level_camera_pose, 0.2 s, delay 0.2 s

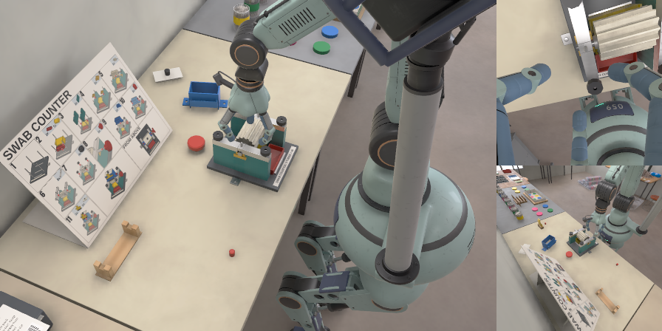R 17 833 798, 0 100 0, 93 0 37, 68, tips 0 -42 146, 37 21 146, -36 21 146. Base. Camera 1013, 2 77 64, 100 -2 0
R504708449500600500593500537068t500500500i500500500m500500500 B500500500

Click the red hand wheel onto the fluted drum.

R504708450499600500593501537068m500501500 B502496500
